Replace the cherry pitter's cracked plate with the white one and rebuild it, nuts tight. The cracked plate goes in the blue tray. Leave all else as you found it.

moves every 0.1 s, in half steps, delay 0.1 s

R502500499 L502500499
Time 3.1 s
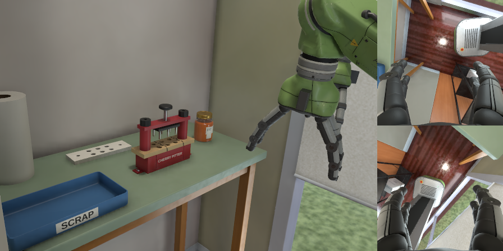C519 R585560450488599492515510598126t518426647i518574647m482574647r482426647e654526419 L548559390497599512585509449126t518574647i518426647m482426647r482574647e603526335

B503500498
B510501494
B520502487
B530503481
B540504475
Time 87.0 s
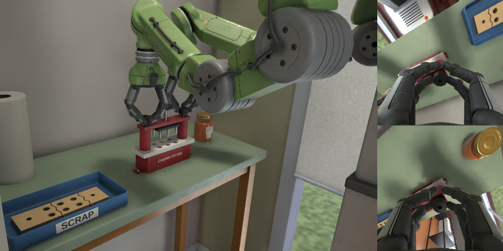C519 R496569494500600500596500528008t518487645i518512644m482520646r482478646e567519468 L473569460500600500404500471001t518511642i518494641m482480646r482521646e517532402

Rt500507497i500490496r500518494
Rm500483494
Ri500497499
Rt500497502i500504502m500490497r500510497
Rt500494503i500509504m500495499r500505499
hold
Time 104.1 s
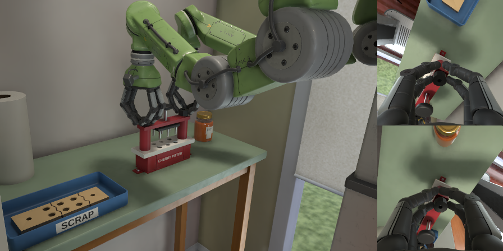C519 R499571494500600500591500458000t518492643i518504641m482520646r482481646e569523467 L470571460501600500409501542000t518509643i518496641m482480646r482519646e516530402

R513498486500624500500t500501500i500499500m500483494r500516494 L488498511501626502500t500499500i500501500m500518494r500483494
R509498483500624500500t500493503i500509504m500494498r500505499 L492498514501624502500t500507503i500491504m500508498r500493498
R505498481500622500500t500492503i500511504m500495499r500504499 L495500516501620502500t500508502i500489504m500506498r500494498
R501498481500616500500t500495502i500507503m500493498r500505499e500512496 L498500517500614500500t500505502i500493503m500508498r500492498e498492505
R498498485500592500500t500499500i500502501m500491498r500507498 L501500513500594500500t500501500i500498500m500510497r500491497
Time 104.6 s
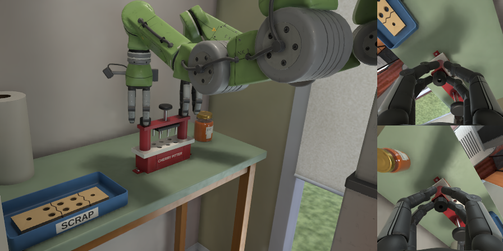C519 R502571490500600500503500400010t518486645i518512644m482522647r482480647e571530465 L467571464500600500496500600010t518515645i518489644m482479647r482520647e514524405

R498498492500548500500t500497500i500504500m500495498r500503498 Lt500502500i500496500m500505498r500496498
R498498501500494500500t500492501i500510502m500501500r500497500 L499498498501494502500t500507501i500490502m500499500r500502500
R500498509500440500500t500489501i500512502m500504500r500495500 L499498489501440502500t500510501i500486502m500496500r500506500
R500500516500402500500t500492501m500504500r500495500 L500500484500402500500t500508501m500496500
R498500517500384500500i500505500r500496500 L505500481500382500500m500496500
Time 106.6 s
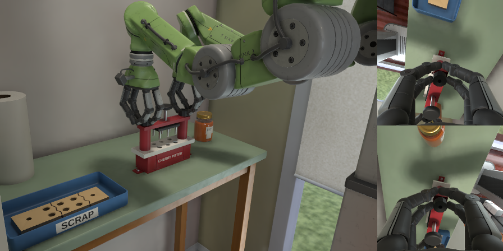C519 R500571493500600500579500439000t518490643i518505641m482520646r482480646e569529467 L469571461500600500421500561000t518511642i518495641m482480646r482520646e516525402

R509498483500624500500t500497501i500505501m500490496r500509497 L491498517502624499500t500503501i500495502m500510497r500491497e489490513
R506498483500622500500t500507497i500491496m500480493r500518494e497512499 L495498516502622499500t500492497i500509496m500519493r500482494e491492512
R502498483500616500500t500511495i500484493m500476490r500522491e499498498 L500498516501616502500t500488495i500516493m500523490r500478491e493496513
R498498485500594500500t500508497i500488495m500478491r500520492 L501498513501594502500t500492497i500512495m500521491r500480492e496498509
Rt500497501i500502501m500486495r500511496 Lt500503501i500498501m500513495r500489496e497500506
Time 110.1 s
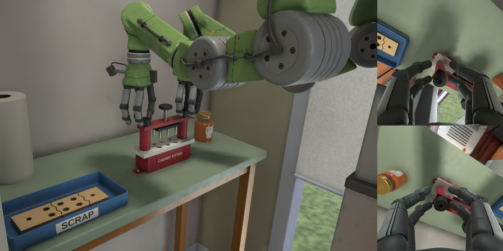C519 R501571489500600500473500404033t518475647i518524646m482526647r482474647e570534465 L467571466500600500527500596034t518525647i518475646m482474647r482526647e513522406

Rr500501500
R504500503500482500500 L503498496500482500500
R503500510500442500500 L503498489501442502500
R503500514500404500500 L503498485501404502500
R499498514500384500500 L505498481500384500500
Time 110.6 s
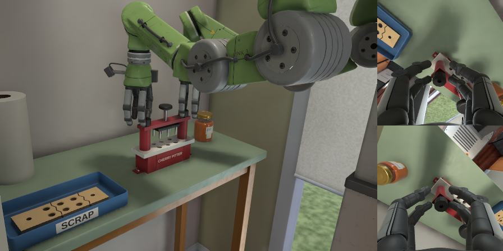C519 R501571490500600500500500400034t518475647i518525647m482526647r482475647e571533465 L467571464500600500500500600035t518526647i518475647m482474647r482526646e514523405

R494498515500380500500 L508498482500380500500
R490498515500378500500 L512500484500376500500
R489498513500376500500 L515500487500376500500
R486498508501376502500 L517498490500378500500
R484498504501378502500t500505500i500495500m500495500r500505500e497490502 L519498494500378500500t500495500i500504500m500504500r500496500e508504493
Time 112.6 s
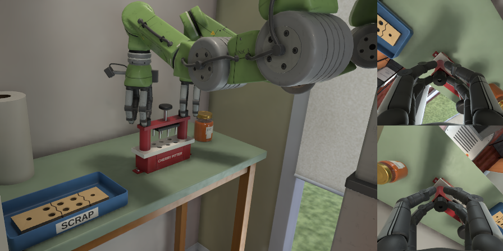C519 R502571489500600500484500401012t518486645i518514645m482521647r482480647e570535465 L467571465500600499515500599014t518516645i518485645m482479647r482521646e514522405

R499500503500494500500t500491501i500509501m500501499r500498499 L499498498503494501500t500508501i500491501m500498499r500503500
R501498511500440500500t500489501i500511502m500504500r500495500 L499498489500440500500t500509501i500490501m500496500r500505500
R500498516500402500500m500504500r500494500 L500500484500402500500i500493501m500496500
R498498517500382500500m500503500 L505500481500382500500
R497498515500378500500r500498500 L511498482500378500500
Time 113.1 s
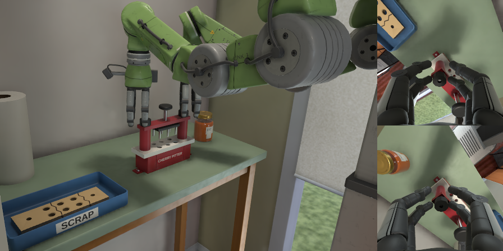C519 R501571491500600500520500402032t518475646i518524646m482525647r482475646e570533466 L467571464500600500480500598035t518526646i518475646m482475646r482525646e514525405

R493498513500376500500 L513498483500376500500
R488498511500376500500 L515500487500376500500
R484498509501376502500 L517500490499376498500e506514494
R484500504501378502500t500504500i500496500m500495500r500504500 L518498495499380498500t500496500i500504500m500504500r500496500e507502496
R485500502501384502500t500509500i500490500m500489500r500510500e496486500 L519498496500384500500t500490500i500510500m500510500r500490500e509496495
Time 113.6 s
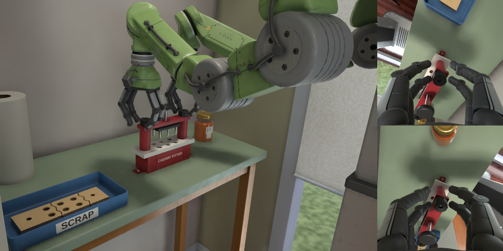C519 R498571494500600500597500475034t518475646i518525647m482526647r482474646e568527467 L470571460500600500403500525035t518526646i518475646m482474647r482526646e516531402

R490500499500408500500t500504499i500493498m500492498r500507498e494500501 L518500499500406500500t500495499i500507498m500507498r500493498e507494496
R496498497500452500500t500513495i500479492m500479492r500521492 Lt500486495i500521492m500521492r500480492
R502498499500506500500t500520490i500469483m500467482r500533483 L500500500500506500500t500480490i500530484m500533483r500468484
R510498501501560502500t500524488i500468481m500462478r500539478 L490498499500560500500t500477488i500532482m500538479r500462479
R518496499501598502500t500515492i500480488r500538479 L486496499500598500500t500486492i500520488
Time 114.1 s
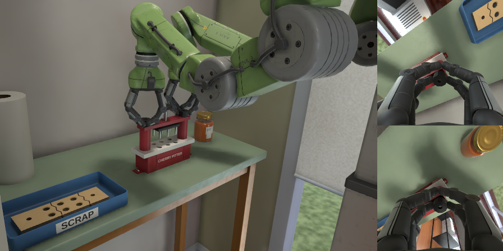C519 R496572494501600500599499517000t518491641i518502639m482519646r482480646e567525468 L472571460500600500402500483000t518508641i518497639m482480645r482519645e517530401

R520496495500616500500t500509496i500488495m500468484r500531485 L485496502500616500500t500492496i500511495m500532484r500469485
R518496492500622500500t500502499i500497499m500477490r500523490 L485496506500622500500t500499499i500502500m500524490r500478491
R516496488500624500500t500495501i500506503m500486495r500513495 L487496510501622502500t500505502i500493504m500514496r500488496
R513496486500626500500t500488503i500516505m500496499r500503499 L489496513501624502500t500512504i500484506m500504499r500498500
R509496483500624500500t500489504i500516506m500497500r500502500 L493498516501624502500t500511504i500484506m500503500r500499500e489490513
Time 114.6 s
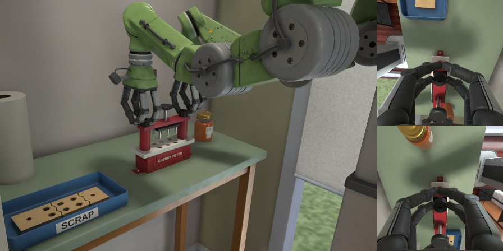C519 R501572492500600500555500416004t518487643i518507641m482521646r482480646e570532466 L468571462500600500445500584005t518513643i518492642m482479646r482520646e515523403

R506496483500622500500t500500501i500501500m500485494r500513495 L495498516502622499500t500501500i500499500m500515495r500487495e490494515
R502498483500616500500t500516494i500479490m500470486r500528487e497510499 L498498517502616499500t500484493i500521489m500530486r500472487e492496511
R498498485500594500500t500518492i500476488m500469485r500529486e497496499 L501498513500594500500t500482492i500524488m500531485r500471486e494502510
Rt500504498i500494497m500481492r500517493 Lt500496498i500506497m500519492r500483493
Rt500487504i500517506m500498499r500500499 Lt500514504i500483506m500502499r500500499
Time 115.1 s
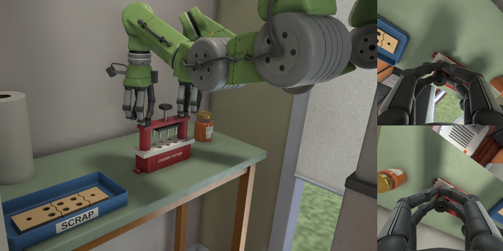C519 R502572488501600500473500404000t518491641i518502639m482521646r482481645e570535465 L467571466500600500527500596000t518509641i518497639m482480646r482519645e513523406

Rt500481505i500526508m500507501r500492501 Lt500519505i500474508m500493501r500508501
Rt500483504m500507500r500491501 Lm500492500r500509501
Rm500507501r500491502 Lm500492500r500508501
R503500501500498500500m500503500r500496500 L502500499500498500500m500496500r500504501
Rr500499500 Li500499500m500499500r500501500
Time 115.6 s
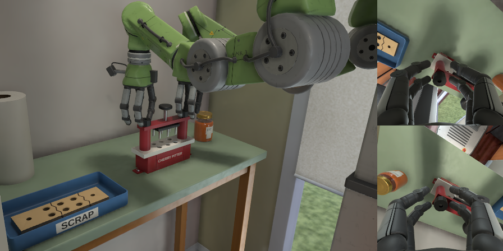C519 R501571489500600500473500404039t518472646i518527647m482528647r482472647e570534465 L467571466500600500527500596039t518527646i518473647m482472646r482528647e513523406

R503498498t500501500i500500499m500499500 Lm500501500r500499500
Rr500501500e512470498
hold
hold
R501500506500454500500i500500501 L501498490500454500500
R502500512498408501500 L502498483500408500500
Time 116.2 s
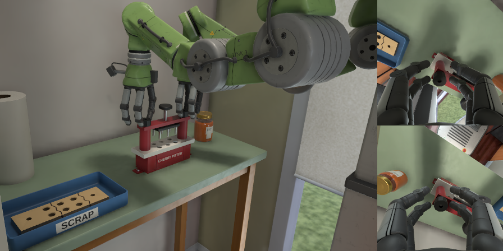C519 R501571489500600500474500404039t518473646i518527646m482527647r482473646e570534465 L467571466500600500526500596040t518528646i518472647m482472646r482528647e513523406

R500498516498388501500 L505500481500386500500
R497498515501386502500t500502500i500497500m500497500r500503500 L506500483500384500500t500498500i500503500m500502500r500497500
R494498515501384502500t500508500i500492500m500491500r500508500 L510500485500382500500t500493500i500509500m500508500r500492500
R492498511500392500500t500511500i500488500m500488500r500512500 L513498486500390500500t500489500i500512500m500511500r500488500
R495498507500430500500t500503500i500494499m500494499r500505499 L511498491500428500500t500489500i500507500m500511500
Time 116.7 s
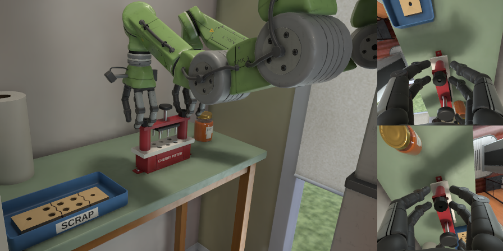C519 R501571492500600500562500421034t518475646i518525647m482525647r482475646e570530466 L468571462500600500437500578035t518526646i518475647m482474646r482525647e515529403

R497498504501470502500t500511496i500481492m500480492r500518493 L505500497500470500500t500494498i500511496m500511496r500488496
R501500502501494502500t500520489i500468481m500465480r500534481 L502500499t500486492i500525487m500527487r500472486
R502498499501504502500t500528484i500461474m500455471r500543473 L500500500500506500500t500477486i500537476m500541475r500459474
R503496498500516500500t500520488i500474482m500456471r500543472 L498498501500516500500i500529481
R505496497500528500500t500511494i500485492m500462479r500536480 L498498501500528500500t500487493i500518489m500539478r500462477
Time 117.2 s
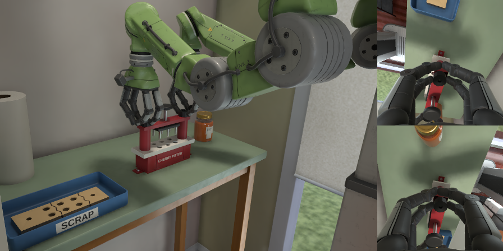C519 R500572493500600500583500444000t518492641i518501638m482520646r482481645e569528467 L469571461500600500416500555000t518509641i518498639m482480646r482519646e515531402

R506496494500548500500t500505497i500494497m500470485r500528486 L497496504500548500500t500494497i500509496m500531485r500470485
R509496492501568502500t500498500i500502501m500479491r500519492 L495496507500566500500t500501500i500500501m500522491r500479491
R508496491500580500500t500492502i500511505m500489496r500509497 L494496510500578500500t500507503i500491504m500512496r500488496
R508496489500586500500t500486504i500519507m500498499r500501500 L496496509501584502500t500514504i500482506m500502499r500498499
R505496488500582500500t500494502i500509504m500489496r500509497 L499498510501580502500r500498499
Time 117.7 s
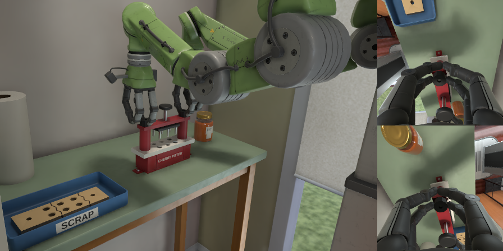C519 R501571492500600500549500413000t518488642i518504639m482521646r482481646e570531466 L468571462500600500450500586000t518511642i518497640m482479646r482519646e514528404

R503498489500570500500t500512495i500485492m500470486r500527487 L499498510500570500500t500495498i500506497m500521492r500480492
R500498491500548500500t500528485i500464476m500454472r500542474 L498498505500548500500t500477489i500530483m500538480r500462479
R499498494500526500500t500525486i500467477m500454471r500542473 L499498503502526499500t500471485i500537476m500544473r500457473
Rt500509495i500486491m500464482r500532483 Lt500488494i500517490m500533483r500468483
Rt500492503i500509504m500487495r500510496 L499498498501500502500t500507503i500491504m500512496r500490496
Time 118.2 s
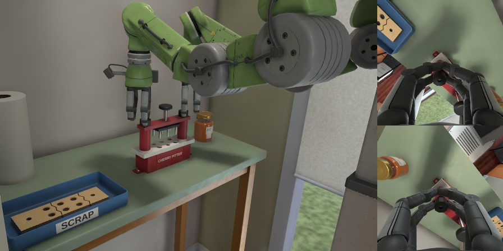C519 R502572490500600500500500400000t518492640i518501637m482521646r482482645e571534465 L467571464500600500499500600000t518509640i518499638m482480646r482518645e513525405

Rt500480506i500526509m500505500r500493501 Lt500519506i500474509m500495501r500507501
Rt500479506i500528509m500507501r500490502 Lt500520506i500472509m500493501r500510501
Rt500486504m500508501r500490502 Li500479506m500492501r500510501
Ri500509502m500505501r500494501 Lt500505501r500506501
Rm500502500r500498500 Lm500498500r500501500
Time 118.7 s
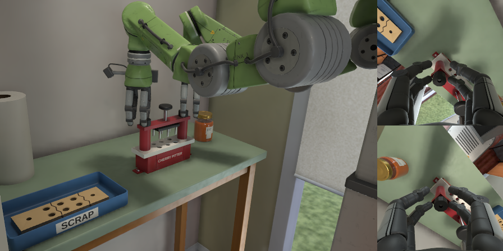C519 R501571490500600500499500400039t518471646i518526646m482526646r482474647e570533466 L467571464499600500499500600038t518528647i518474647m482474647r482526646e514525405

Rt500501500m500499500
Rm500499500r500501500 Lt500499500i500501500m500501500
R503498498i500499500 L505498497
hold
Rt500501500 Lt500499500
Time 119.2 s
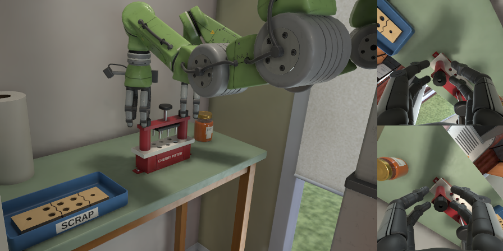C519 R502571490500600500499500400041t518471647i518529647m482528647r482472647e570534465 L467571464500600500499500600040t518528647i518472647m482472647r482528646e514525405

Ri500499500
hold
R502500503500474500500 L503498496500476500500
R501498511500432500500 L503498489500434500500
R497498515500402500500 L506498485500402500500
R494498515500390500500 L507500484500392500500
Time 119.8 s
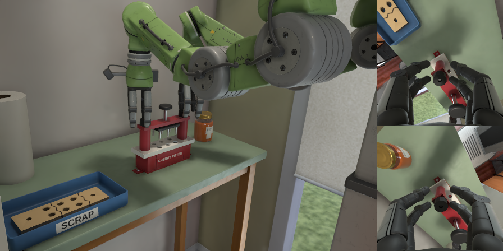C519 R502571491500600500530500404039t518472647i518528647m482528647r482473647e570532466 L467571463500600500469500595039t518527647i518472647m482472647r482528646e514526404

R491498512498388501500t500505500i500494500m500494500r500506500 L511500487500392500500t500494500i500506500m500506500r500495500
R490498510499388503500t500511500i500488500m500489500r500511500 L514500488500390500500t500489500i500512500m500512500r500489500
R491498508501412502500t500512500i500488500m500488500r500512500e497492504 L514498492500412500500t500489500i500512500m500512500r500488500e506506494
R497500502501452502500t500508497i500487496m500487496r500513496 L509498495499454498500t500495499i500508498m500507498r500493499e503494496
Rt500516492i500475487m500472487r500527487e502470499 Lt500489494i500519491m500521490r500480491e498492501
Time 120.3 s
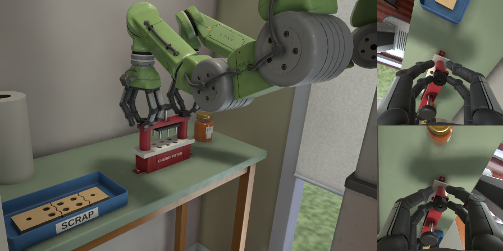C519 R499571494500600500593500463018t518483647i518517647m482521648r482480648e569527467 L470571460499600500407499538018t519517647i518483647m482479648r482521647e516531402

R502500499500500500500t500523486i500465477m500459475r500540475 L500500500500500500500t500480489i500530482m500534481r500466482
R503498498502510499500t500518490i500474484m500462478r500538478 L500498500500510500500t500481490i500527484m500535481r500465481
R505496497500520500500t500510495i500486492m500465481r500535481 L498496501500520500500t500487493i500518489m500537480r500464480
R507496496500538500500t500503498i500495498m500474488r500526488 L497496502500536500500t500493496i500509495m500529485r500472486
R510498494500558500500t500496501i500504502m500483493r500517493 L496496505501558502500t500500499i500501500m500520491r500481492
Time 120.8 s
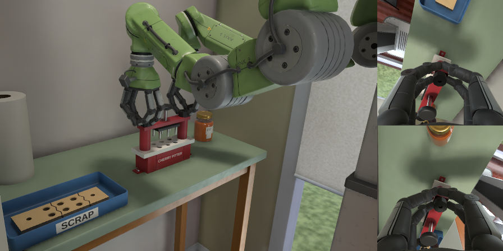C519 R499571494500600500588499452000t518492641i518502639m482520646r482481646e569527467 L469571460500600499412501548000t518508642i518497639m482480646r482519646e515529402

R511498491501574502500t500490503i500513505m500493497r500507497 L492496507501574502500t500507502i500491504m500511496r500491497
R510498490500584500500t500488504i500517506m500497499r500502499 L493496508502584499500t500512504i500484506m500503499r500498499
R509498488500584500500t500496501i500507502m500489496r500511496 L493496508502584499500r500498499
R503498485500576500500t500514494i500482491m500471487r500528487 L492498507501576502500t500494498i500507497m500520492r500481493
R497496486500560500500t500528485i500464476m500456473r500542474 L490498503501560502500t500477489i500530483m500537480r500465481
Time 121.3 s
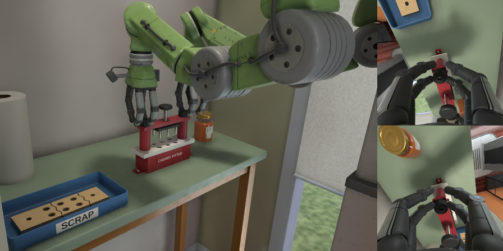C519 R503571493500600500543500410017t518482644i518515644m482521646r482482645e571531466 L469571463500600500458500591019t518519645i518484645m482479646r482520646e514526404

R490496487500538500500t500525486i500467478m500455471r500542473 L488498500500538500500t500470483i500539473m500546470r500457472
R489496492500518500500t500515491i500479485m500459475r500537477 Lt500482489i500525482m500541475r500463477
Rt500501499i500497498m500476489r500520490 Lt500498498i500505497m500524489r500479491
R488496495499500503500t500484505i500520507m500499499r500498500 Lt500516504i500482506m500500499r500502500
Rt500478506i500528509m500508501r500489502e503476501 L488498495501498502500t500522506i500472508m500491501r500511502
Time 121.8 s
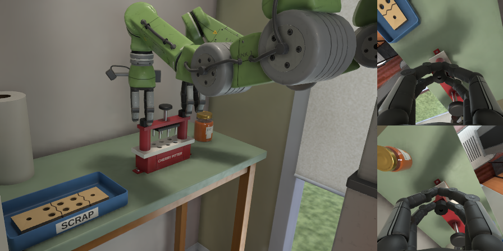C519 R504572491501600500522500402000t518491641i518503638m482519645r482483645e571532466 L469571464501600500479500598000t518509641i518497639m482481646r482517645e514525404

R488496495500500500500m500509501r500488502 Lm500491501r500512502
Rt500491502m500509501r500489501 L493500495i500485504m500492501r500512502
Ri500505501m500504501r500495501 Lt500502500i500495501m500496500r500505500
Ri500501500m500501500r500499500 Lm500499500r500501500
Rt500501500i500499500m500499500r500502500 Lt500499500m500501500r500498500
